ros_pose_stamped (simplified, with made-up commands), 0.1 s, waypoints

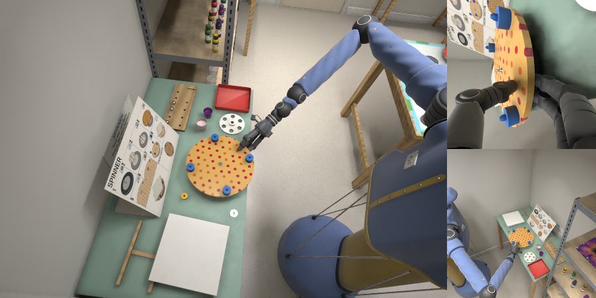R 696 -108 57, 44 78 -44, -22 -39 -90, 14, tips 0 -18 174, 15 19 177, -15 19 176. Base. Camera 599 550 1114, 14 -50 -85, -93 -37 6
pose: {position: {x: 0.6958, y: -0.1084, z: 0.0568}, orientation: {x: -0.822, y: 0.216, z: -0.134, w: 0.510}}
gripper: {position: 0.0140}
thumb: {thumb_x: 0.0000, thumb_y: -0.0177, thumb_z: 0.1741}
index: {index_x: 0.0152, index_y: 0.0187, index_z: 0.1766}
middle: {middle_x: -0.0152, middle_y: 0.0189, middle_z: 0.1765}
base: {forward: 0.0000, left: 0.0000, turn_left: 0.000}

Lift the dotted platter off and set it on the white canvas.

pose: {position: {x: 0.6951, y: -0.1091, z: 0.0573}, orientation: {x: -0.822, y: 0.217, z: -0.135, w: 0.509}}
gripper: {position: 0.0000}
thumb: {thumb_x: 0.0000, thumb_y: -0.0003, thumb_z: 0.1664}
index: {index_x: 0.0152, index_y: 0.0031, index_z: 0.1713}
middle: {middle_x: -0.0152, middle_y: 0.0032, middle_z: 0.1711}
base: {forward: 0.0000, left: 0.0001, turn_left: 0.001}
